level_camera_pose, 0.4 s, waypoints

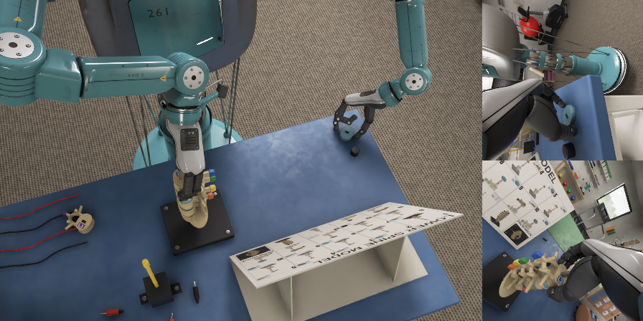R -103 906 460, -28 96 -7, 24 0 -97, 49, tips 15 15 125, 24 79 126, 6 80 125. L 298 1137 724, -25 84 -49, 89 0 -46, 28, tips 15 -17 124, 15 -76 126, 6 -43 74. Base. Camera 1151, 1 87 48, 100 -1 0
R474727365472596493524500403049t500500500i500500500m500500500 L575784431475584451589500454028t500500500i500500500m500500500 B500500500

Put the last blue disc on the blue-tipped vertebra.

R474727365472596493524500403052t500498500i500501500 L575785431475584451589500454021t500498500i500504500
